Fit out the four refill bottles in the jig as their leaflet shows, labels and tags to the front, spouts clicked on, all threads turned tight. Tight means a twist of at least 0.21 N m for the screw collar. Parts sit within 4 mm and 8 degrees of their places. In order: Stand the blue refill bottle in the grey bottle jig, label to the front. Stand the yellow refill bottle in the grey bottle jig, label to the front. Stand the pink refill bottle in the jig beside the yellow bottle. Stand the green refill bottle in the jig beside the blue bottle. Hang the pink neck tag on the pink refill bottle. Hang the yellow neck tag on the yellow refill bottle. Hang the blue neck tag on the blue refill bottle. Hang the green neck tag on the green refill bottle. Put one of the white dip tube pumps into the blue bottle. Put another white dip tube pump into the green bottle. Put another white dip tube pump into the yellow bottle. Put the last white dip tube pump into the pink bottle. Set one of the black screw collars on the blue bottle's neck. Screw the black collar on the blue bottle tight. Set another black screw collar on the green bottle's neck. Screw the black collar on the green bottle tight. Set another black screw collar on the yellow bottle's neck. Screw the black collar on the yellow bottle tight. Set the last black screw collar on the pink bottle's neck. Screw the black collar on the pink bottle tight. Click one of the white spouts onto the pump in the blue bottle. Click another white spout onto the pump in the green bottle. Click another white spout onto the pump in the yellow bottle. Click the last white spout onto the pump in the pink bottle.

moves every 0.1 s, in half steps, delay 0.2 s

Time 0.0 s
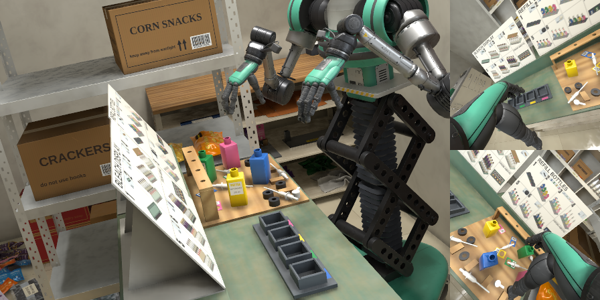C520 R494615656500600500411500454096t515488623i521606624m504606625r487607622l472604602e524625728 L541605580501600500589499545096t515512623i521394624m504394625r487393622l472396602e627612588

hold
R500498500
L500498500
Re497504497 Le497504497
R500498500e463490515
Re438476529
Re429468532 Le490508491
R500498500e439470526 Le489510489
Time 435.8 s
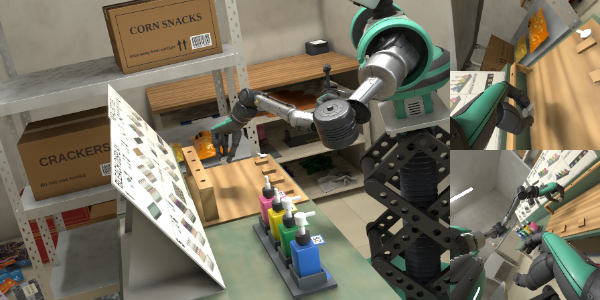C520 R568631666546501411411500454051t515514624i524580626m506580625r490540566l479539560e651647722 L473644631468592478557500418015t515471625i524444626m507439625r490458557l478458551e551603550

L539438386501524497500
L540446383501524497500
L541460381501522497500
L542472378501522497500
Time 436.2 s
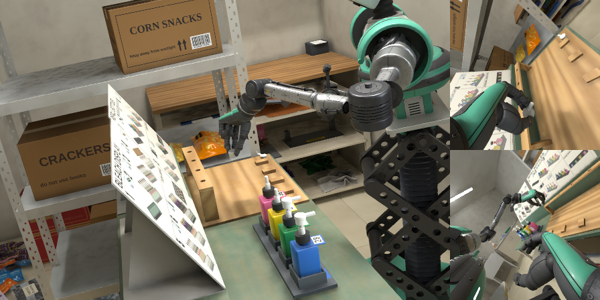C520 R568631666546501411411500454051t515514624i524580626m506580625r490540566l479539560e651647722 L480633611466592483544500410015t515471625i524444626m507439625r490458556l478458551e565592538

L542484374502524499500
L544494371502524499500e582454491
L543498369501524497500
L543500369501524497500
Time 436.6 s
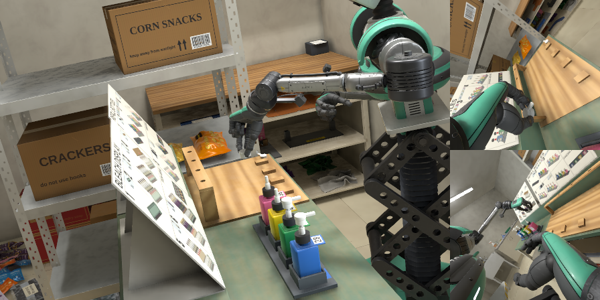C520 R568631666546501411411500454051t515514624i524580626m506580625r490540566l479539560e651647722 L489626588464593490529501404015t515471625i524444626m507439625r490458556l478458551e585577532

L544502371501522497500
L541504376501522497500
L536508391499520498500
L529514411499516498500
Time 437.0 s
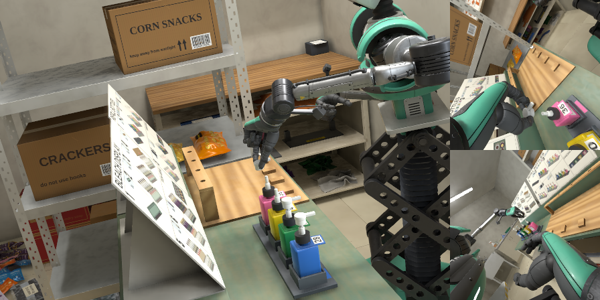C520 R568631666546501411411500454051t515514624i524580626m506580625r490540566l479539560e651647722 L500626560463593498511503401015t515471625i524444626m507439625r490458556l478458551e599573532

L519516439499510498500
L510514466499506498500
L505512485
hold
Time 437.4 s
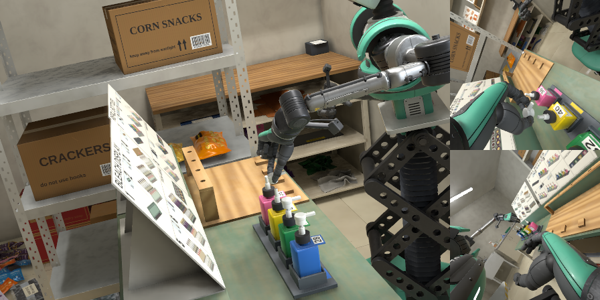C520 R568631666546501411411500454051t515514624i524580626m506580625r490540566l479539560e651647722 L505628545463593502501503400015t515471625i524444626m507439625r490458556l478458551e600573532

Lt502487497r500499500
hold
hold
L501500502499500503500t502485495i498507497m499507497
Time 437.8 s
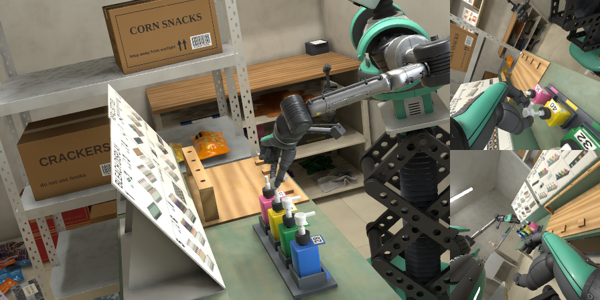C520 R568631666546501411411500454051t515514624i524580626m506580625r490540566l479539560e651647722 L505630543464593502500503400015t515471625i524444626m507439625r490458556l478458551e599573532

L499500503496498506500t502484495
L500504504493496509500
L501508504492496512500
L503512503493498509500
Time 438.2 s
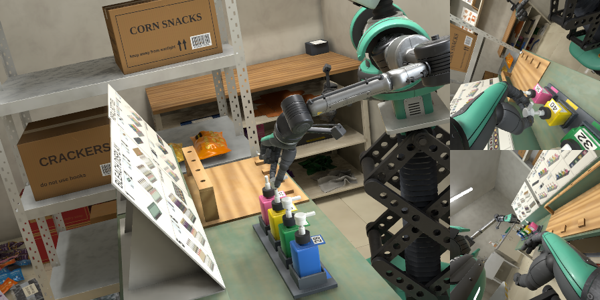C520 R568631666546501411411500454051t515514624i524580626m506580625r490540566l479539560e651647722 L505630543462592500501501400014t515471624i524444625m506439625r490457556l478458551e601572532

L501512502496498506500
L500512500
L500510500
hold
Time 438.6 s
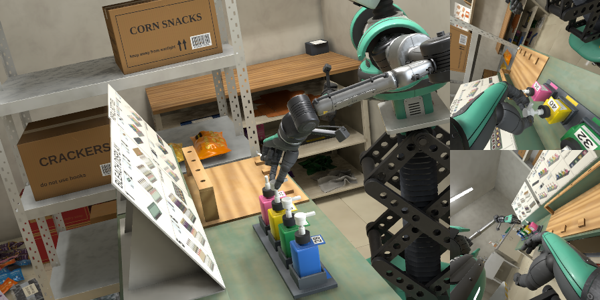C520 R568631666546501411411500454051t515514624i524580626m506580625r490540566l479539560e651647722 L505632544457590496503497400014t515471624i524444625m506439625r490457556l478458551e603572532

hold
hold
L500500500500504500500t503478493i497511496m500510496
L500504500500508500500t503473490i497513495m500513495
L500506500t503472489i497514494m499513494
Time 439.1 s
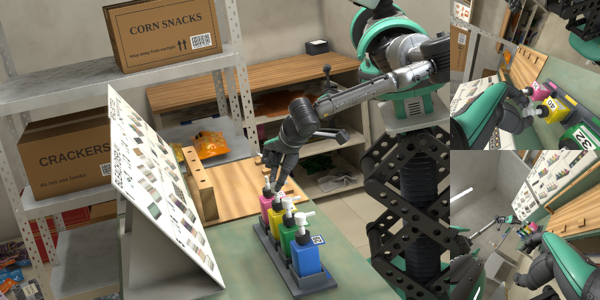C520 R568631666546501411411500454051t515514624i524580626m506580625r490540566l479539560e651647722 L505633544457590496503497400014t515471624i524444625m506439625r490457556l478458551e603572532

L500508500
L500510500m499514494
L500514500
L499520498
